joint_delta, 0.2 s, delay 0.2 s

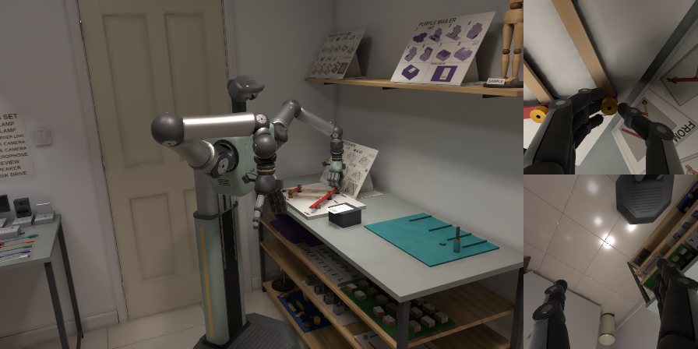R joints 163 60 -142 130 -84 33 55, 378 -346 296, 0 -1 -100, 0 100 -1, 126, tips 0 -75 145, 23 74 147, 0 74 147, -23 74 147. L joints 41 115 -78 93 -55 17 -28, 198 718 71, 1 -1 -100, 23 97 0, 22, tips 0 19 145, 23 -17 147, 0 -21 147, -23 -18 146. Torso joints 715. Base. Camera 1055 -1448 800, -51 82 -27, 85 52 -5

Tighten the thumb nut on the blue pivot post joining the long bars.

R500501500500500500499500 L480501510502508506422482t500485493i500507497m500511497r500507497 B500500500
